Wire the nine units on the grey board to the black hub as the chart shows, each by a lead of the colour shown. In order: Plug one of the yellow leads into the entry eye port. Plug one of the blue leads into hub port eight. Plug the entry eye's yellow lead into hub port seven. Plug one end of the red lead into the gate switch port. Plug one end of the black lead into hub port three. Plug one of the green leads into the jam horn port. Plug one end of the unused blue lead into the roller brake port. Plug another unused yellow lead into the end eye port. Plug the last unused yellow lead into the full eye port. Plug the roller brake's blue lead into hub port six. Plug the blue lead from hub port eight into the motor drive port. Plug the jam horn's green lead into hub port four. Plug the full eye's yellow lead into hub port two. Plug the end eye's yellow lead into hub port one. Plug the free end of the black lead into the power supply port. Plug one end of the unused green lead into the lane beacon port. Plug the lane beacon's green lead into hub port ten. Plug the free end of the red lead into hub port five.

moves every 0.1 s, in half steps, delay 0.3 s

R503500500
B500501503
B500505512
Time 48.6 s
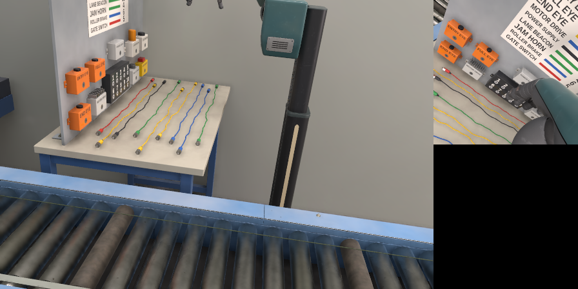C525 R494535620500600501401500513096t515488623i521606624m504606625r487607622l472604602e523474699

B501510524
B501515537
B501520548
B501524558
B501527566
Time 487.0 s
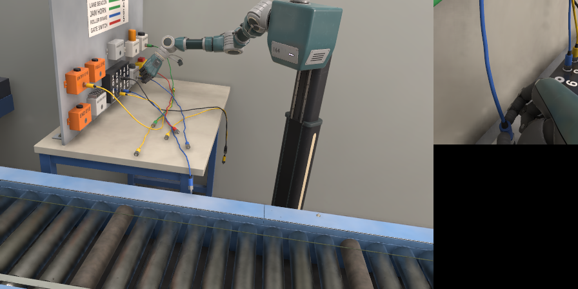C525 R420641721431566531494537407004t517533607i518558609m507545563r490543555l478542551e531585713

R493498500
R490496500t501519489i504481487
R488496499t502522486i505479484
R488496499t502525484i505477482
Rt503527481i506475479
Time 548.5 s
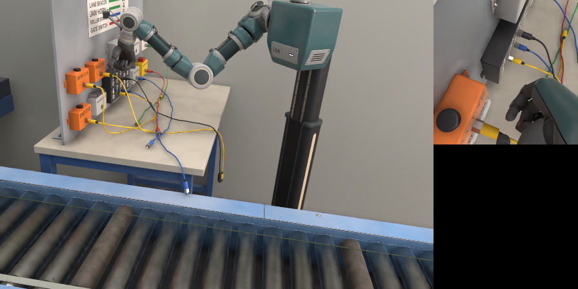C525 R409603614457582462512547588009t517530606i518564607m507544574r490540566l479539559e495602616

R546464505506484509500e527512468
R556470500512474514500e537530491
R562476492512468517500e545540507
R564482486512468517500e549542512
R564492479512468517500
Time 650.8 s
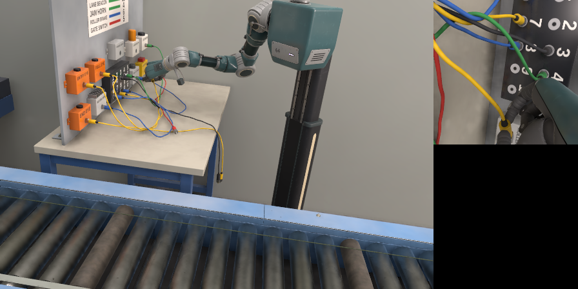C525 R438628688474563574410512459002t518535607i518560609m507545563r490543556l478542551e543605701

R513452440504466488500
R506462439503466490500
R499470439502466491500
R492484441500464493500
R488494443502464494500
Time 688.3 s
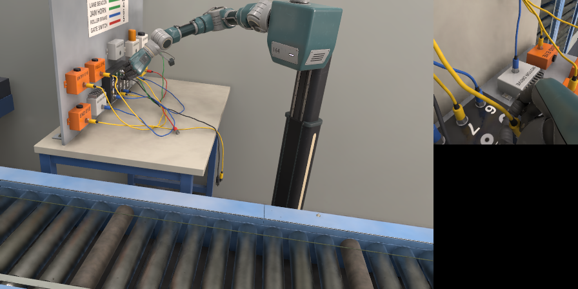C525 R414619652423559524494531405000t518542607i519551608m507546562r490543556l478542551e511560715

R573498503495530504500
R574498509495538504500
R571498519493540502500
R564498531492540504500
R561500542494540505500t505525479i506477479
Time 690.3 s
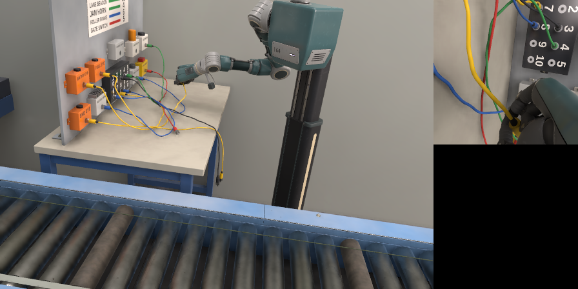C525 R474640702480564574404504471000t518542607i519551608m507546562r490543555l478542551e587606689

R498546496t504524480i505477480e488504503
R501518496t504522482i505479482e494498505
R502504497500500500500
hold
hold
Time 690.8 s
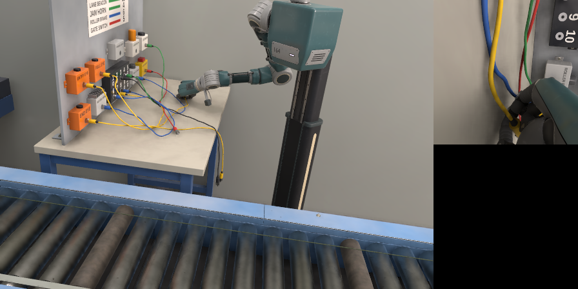C525 R475657704487565575402500483000t518542607i519551608m507546562r490543555l478542551e586609687

hold
hold
R498498499
R496498499
hold
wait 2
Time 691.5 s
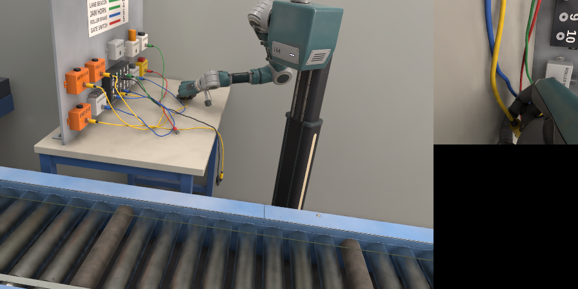C525 R475656704487566574402500483000t518542607i519551608m507546562r490543555l478542551e586608687

hold
Rt502515488i503486488m500499503r500499502l500499501
Rt500501497i500501496r500498506l501498505
Rt500489501i499511500m500498510r500499506l500499506
Rt500487502i498512501m500499507r500498508l501498507
Rt500489502i499511500m500499507r500499505
Rt500495499i499505498m499500505r500499503
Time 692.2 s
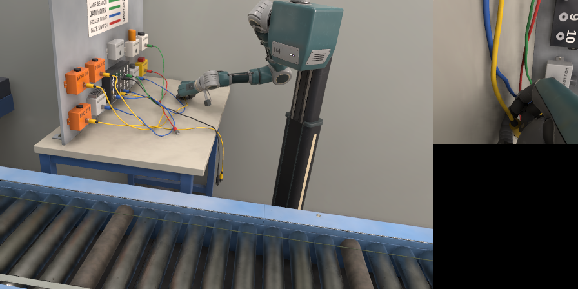C525 R475656704487565574402500483000t518542606i519553607m507545564r490541559l478540554e585609687

Rm499500506r500500501l500500501
Rt500500499i500499500
Ri500498500
Rm500501500
Ri500498500
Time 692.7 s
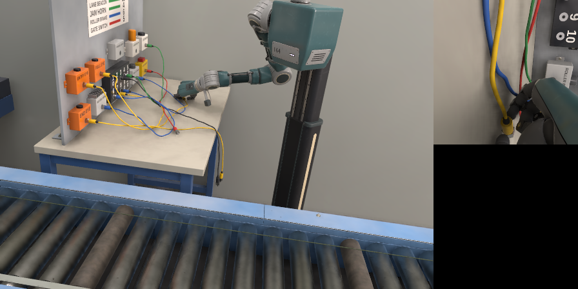C525 R475656704487566574402500483010t518530606i517567607m506543574r490540565l479539559e585609687

hold
hold
hold
hold
R499500494t500504500i501495500e494498508
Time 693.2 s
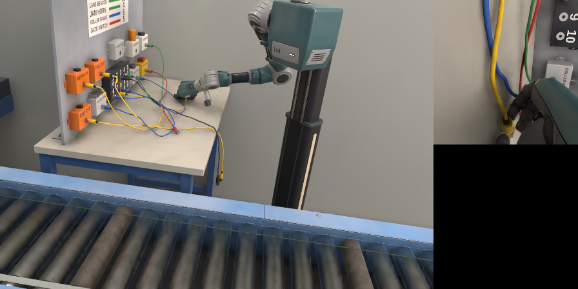C525 R475656704487565574402500483009t518530606i518564608m506544574r490540566l479539560e585609687

R499500492e492496514
Ri501495500e493496510
R501498496i500499500
Rt500502498i500495498m500500499l500500499
Rt501507496i502491495m500500497r500500497l500500497
R500500497t501511494i502487493l501500497
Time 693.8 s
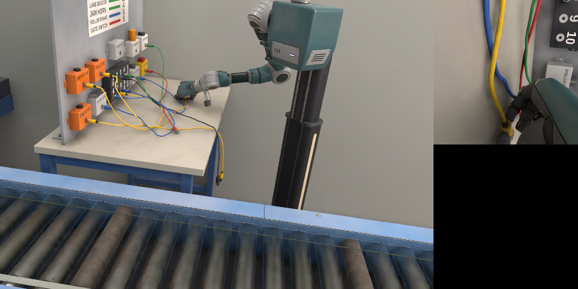C525 R475656703487565574402500483004t518533607i518560609m506544574r490540566l479539560e585608689

Rm500500497r500500497
Rt501511495m500500497r500500497l501501498
Rm500500497l501501498
Ri503487493m500500497r500500497l500500498
Rt501511494m500500497r500500497l500500498
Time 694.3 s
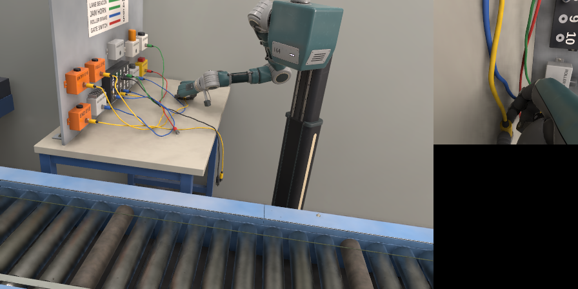C525 R475656703487566574402500483003t518534606i518559608m506544571r490540563l479539556e585608689

R500496497t501515492i503484490m500500497l500500498
R498484493t503524485i503477483m500500497r500501498l500501498
R493464490501498498500t505530478i504472475
R485434481509490492500i506471474m500501498l500501499
R476410469517480485500t505530477r499501499l500501499
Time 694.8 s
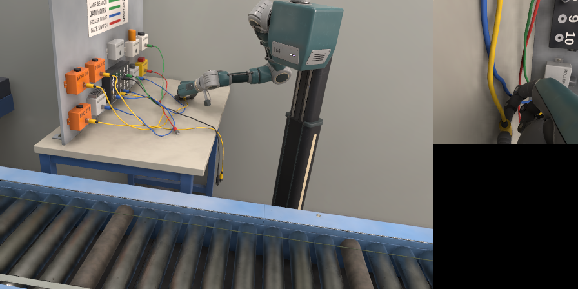C525 R475656702487566574402500483003t517534606i520559609m506544566r490540559l479540553e584608689

R467402457517474481500t505530476e434466570
R462406451517472481500m500500499l500501499e416466567
R457412444516472479500r500501499e404470557
R452418438513470480500
R449426436511468483500
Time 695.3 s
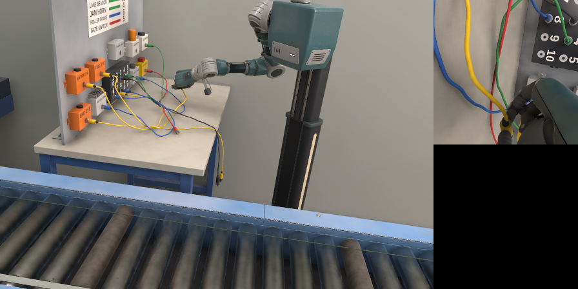C525 R469636696482559579406513469002t517536606i518560609m506545564r490542557l478541551e572601702

R447436434507466485500
R447448434504464485500
R448458433501462488500
R450470434500462490500e425464513
R451482435498462493500e436466509
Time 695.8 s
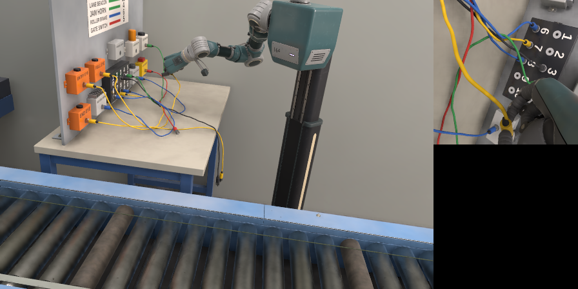C525 R456617680468555577422531446002t517536606i518561609m506545563r490542556l478542551e546594711

R452494438496462495500
R452504441495460496500
R450508447494460498500
R447512454494460498500
R443514466494460501500
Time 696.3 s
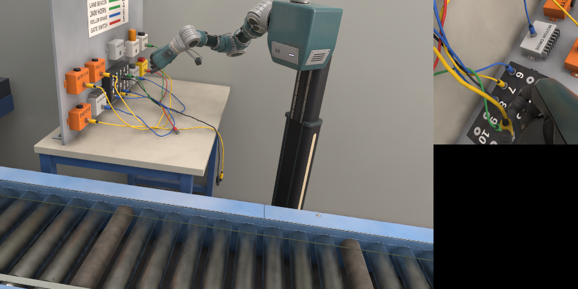C525 R442612663448558563447536423002t517536606i518561609m506545563r490542556l478542551e529586712

R438516475494460501500
R435518486494462501500
R434514495495466504500
R447512500496478505500
R466506502
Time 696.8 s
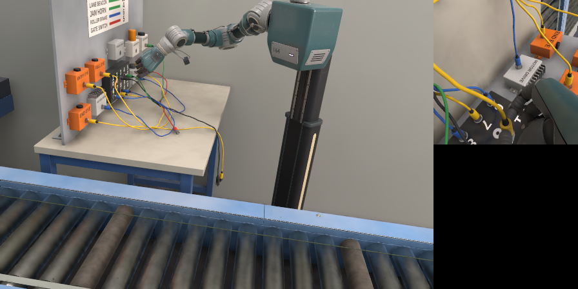C525 R426615652431561539477533408002t517536606i518561609m506545563r490542556l478542551e519577713

R483504499500498500500
R490500500
hold
hold
hold
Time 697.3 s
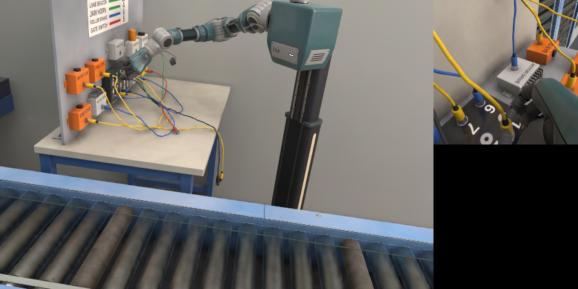C525 R414618652425560529489531406002t517536606i518561609m506545563r490542556l478542551e514572713

hold
hold
R506500499
hold
R506498499t506528477i508469472r500501499
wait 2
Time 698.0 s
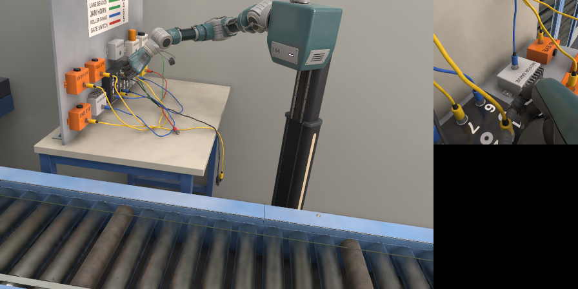C525 R414618652425560529489531406002t517536606i518561609m506545563r490542556l478542551e514572713

hold
hold
R503500500t502529477i508469475
R498514506500498497500
R494528511499496492500
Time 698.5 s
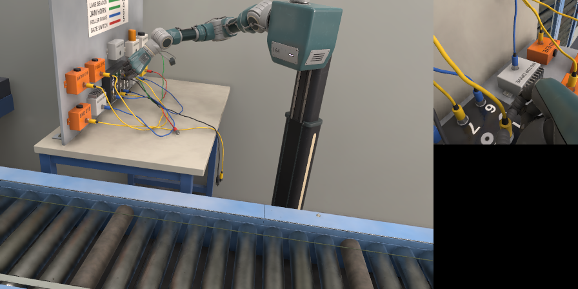C525 R414618652425560529489531406002t520536606i518560608m506545563r490543556l478542551e514572713

R491536516497496490500
R491534516499496492500e481474498
R496522509
hold
hold
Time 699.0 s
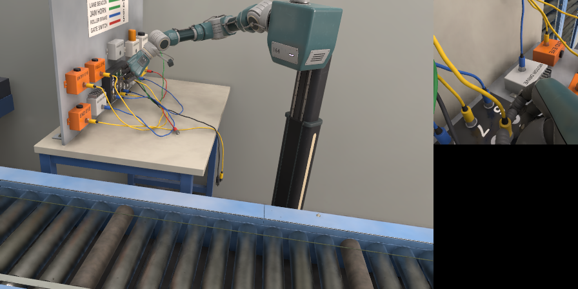C525 R412624655428564526493531405002t520536607i518560609m506545563r490543556l478542551e511569712

hold
R500498500498496499500
R497496500500492497500
R494496501
R493498500500498500500
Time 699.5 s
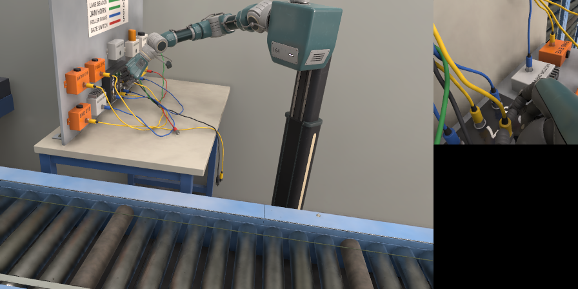C525 R412626655428565526494531405002t520536607i518560609m506545563r490543556l478542551e510567712

R492498501
R492496501
R492496501
hold
Rt501528476i508469474
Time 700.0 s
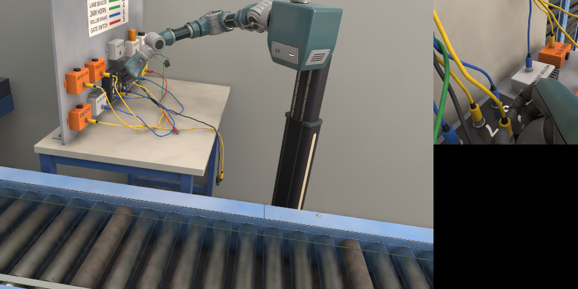C525 R410626656428566523498531405002t520536607i518561609m506545563r490543556l478542551e508564712

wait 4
R493496500
hold
R490496503
R489496504
Rt500527477
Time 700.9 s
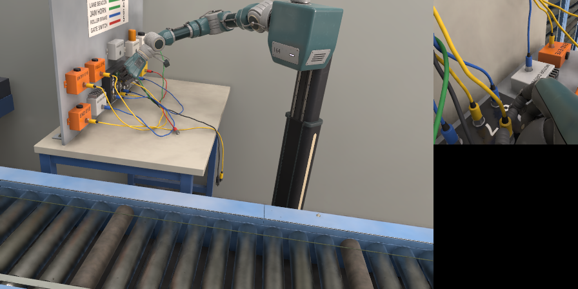C525 R410626656429566523498531405002t521536606i518561608m506545563r490543556l478542551e508564712

R490496500
hold
hold
hold
hold
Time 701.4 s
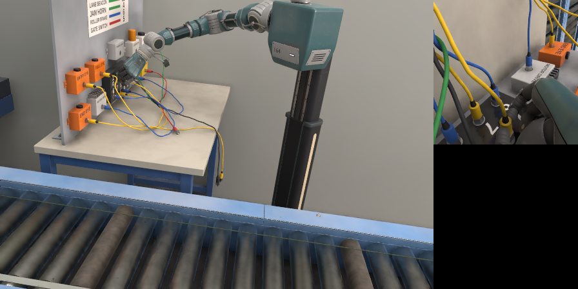C525 R409626656429566523498531405002t520537606i518562608m506545563r490543556l478542551e507564711

R489494502
hold
R487496500
R486496502
R485494503
hold
R492498497t500526478i507467474
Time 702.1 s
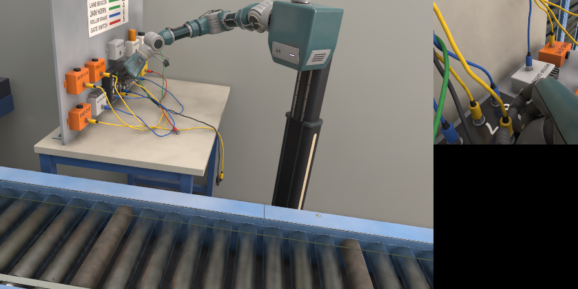C525 R409626656429566523498531405002t520537606i518562608m506545563r490543556l478542551e507564711

R494496498
hold
Rt502524482i507466472
Rt503523485
hold
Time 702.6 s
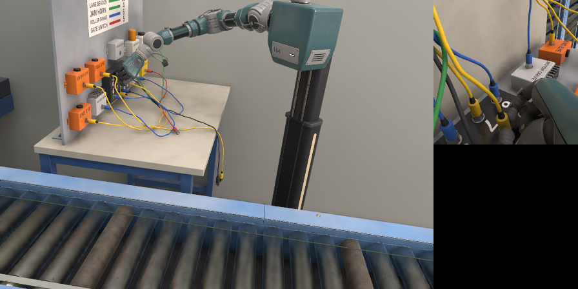C525 R408626656429566523498531405000t516539603i518563609m506545563r490543556l478542551e506563711

hold
R498498496t501511494i503479489
R502502491t500500499i500499500
R502502491t500499500i500501500
Rt500500499i500503499
